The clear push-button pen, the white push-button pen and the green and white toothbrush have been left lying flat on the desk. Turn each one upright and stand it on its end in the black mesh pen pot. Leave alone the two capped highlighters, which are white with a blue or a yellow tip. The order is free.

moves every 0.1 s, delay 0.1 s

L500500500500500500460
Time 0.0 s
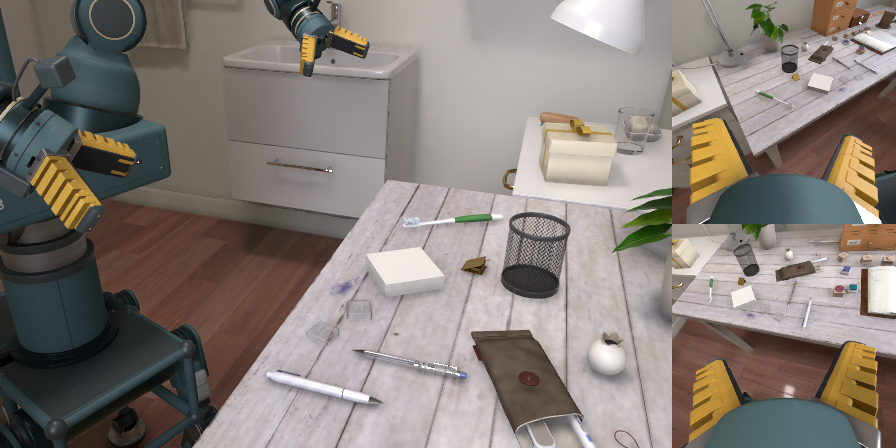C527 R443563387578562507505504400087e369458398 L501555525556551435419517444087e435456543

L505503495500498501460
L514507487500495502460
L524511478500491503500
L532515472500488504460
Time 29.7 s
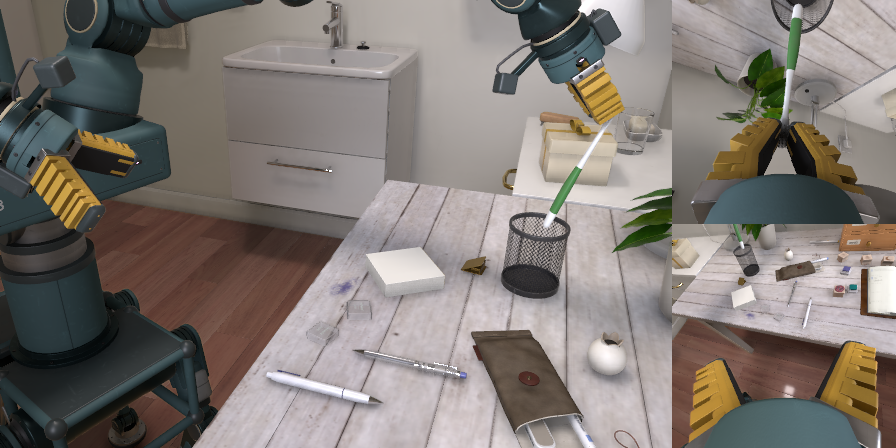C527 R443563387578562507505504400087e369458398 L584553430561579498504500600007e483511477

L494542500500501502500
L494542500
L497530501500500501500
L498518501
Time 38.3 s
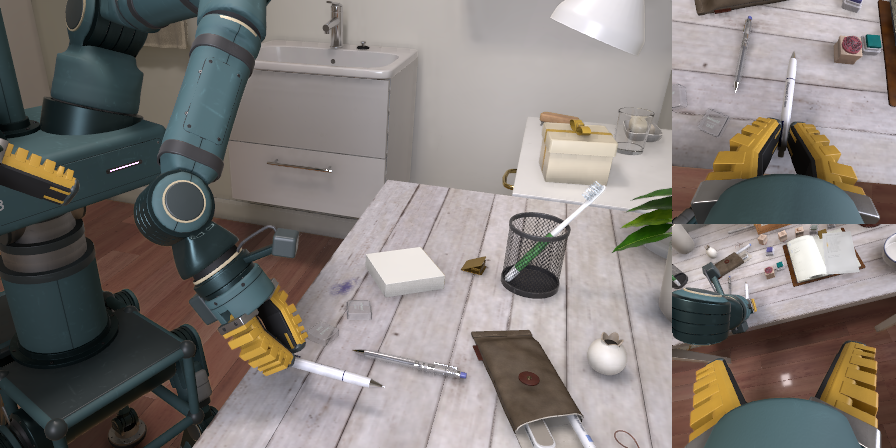C527 R427563368565572476461504408087e361454402 L486605377558579481462506408007e467513451

L521464512520525497500
L526467515520525498500
L533467518520526497500
L537469521520526497500
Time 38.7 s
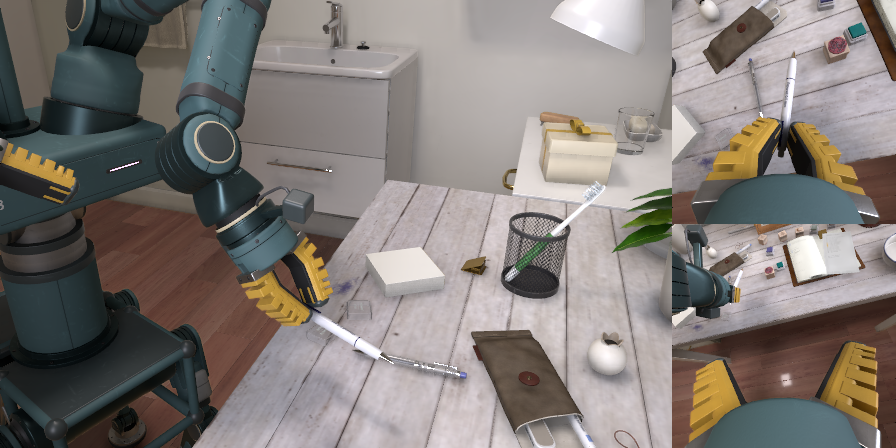C527 R427563368565572476461504408087e361454402 L493591381555582484435530430007e468502458

L540471523520526497500
L542473524520525497500
L543475525519524497500
L544477526518523498500
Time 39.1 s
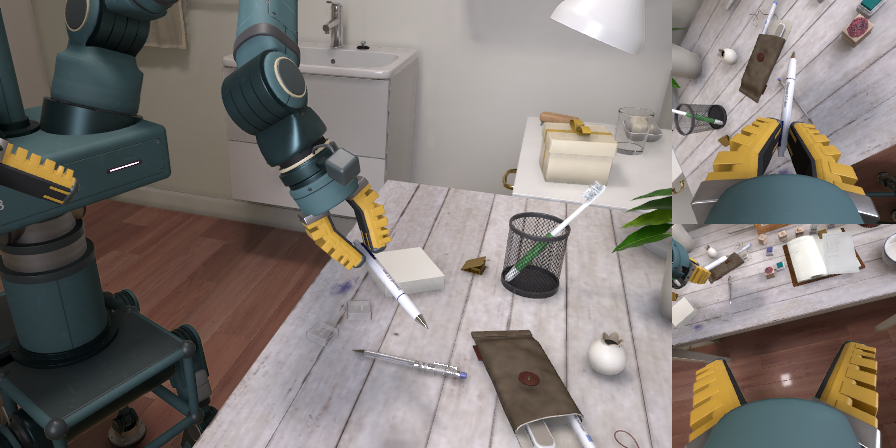C527 R427563368565572476461504408087e361454402 L510579391553584488417547470007e472495469

L544479526518523498500
L545480526518523497500
L546482526518523497500
L547483527518523497500
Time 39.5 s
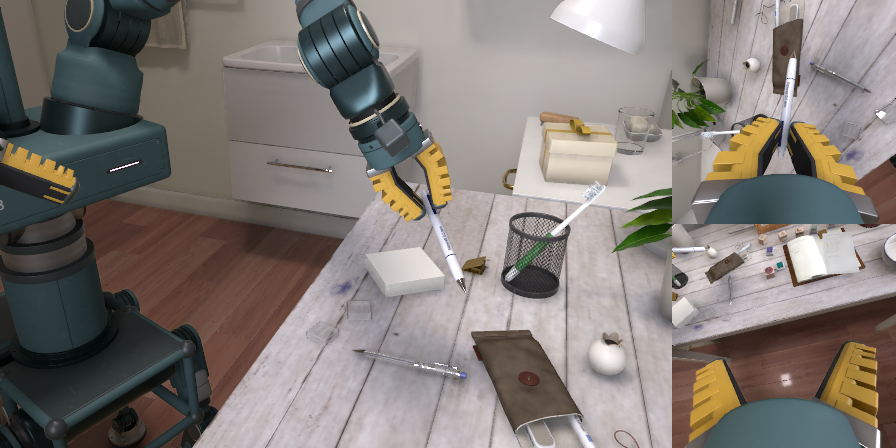C527 R427563368565572476461504408087e361454402 L528570402552585492416553511007e476494478

L547484528518524497500
L547486527518524497500
L547487527519525497500
L545489526520526497500
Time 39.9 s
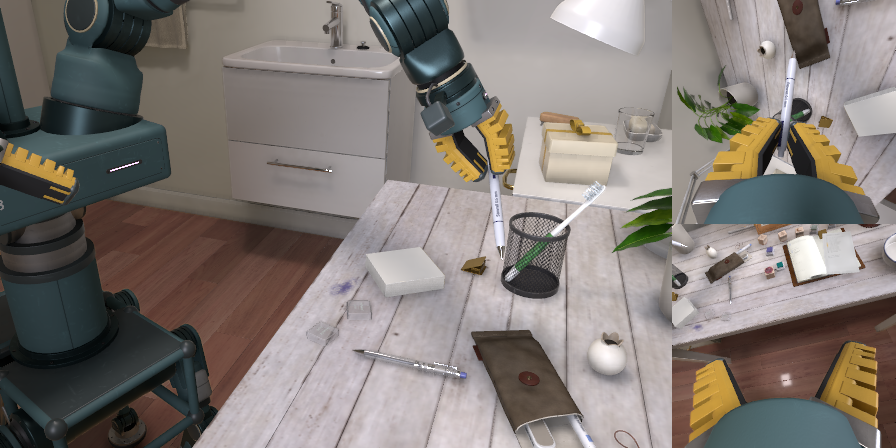C527 R427563368565572476461504408087e361454402 L548563413553584496428548551007e480496484

L543491525521526497500
L539493523520526496500
L534495520520526496500
L529497518520526497500
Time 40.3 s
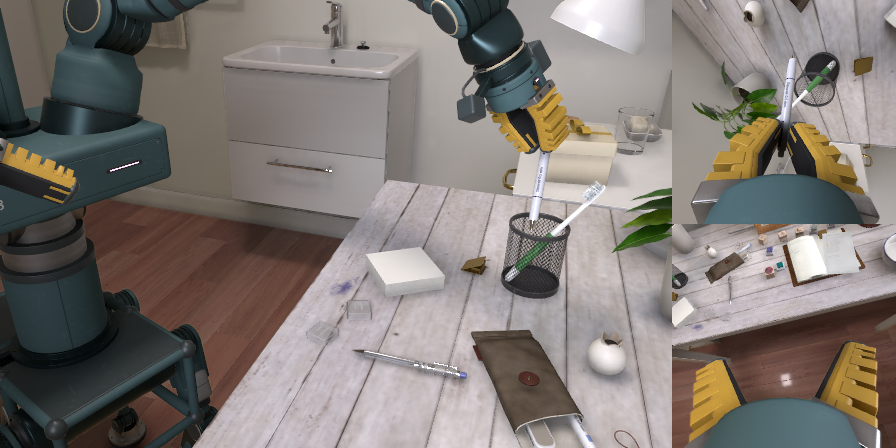C527 R427563368565572476461504408087e361454402 L566559424556583500455530584007e483503486

L524500514521526497500
L518502511520525497500
L510503506516522497500
L505503504513517498500
